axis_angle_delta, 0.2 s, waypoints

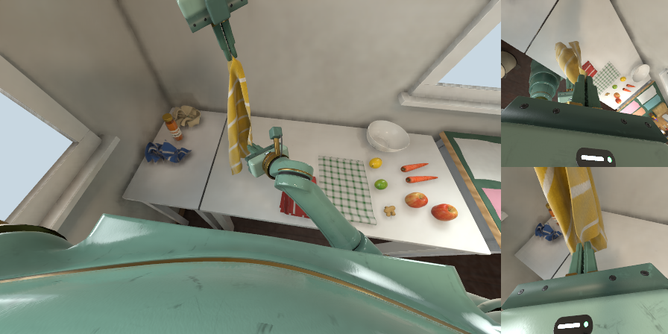R 413 49 312, 69 54 -48, 62 -79 1, 2. L 491 112 551, 17 -20 -96, 47 -84 26, 3. Base. Head 8 60. Camera 94 9 745, 50 7 -87, 14 -99 0

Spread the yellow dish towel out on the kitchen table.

right position: -0.1 -1.2 1.6; rotation: -0.74 0.25 0.63 7.2; gripper: 0.0
left position: -0.9 0.7 -0.7; rotation: -0.23 0.34 0.91 2.7; gripper: 0.0
base: 0.0 0.0 0.0
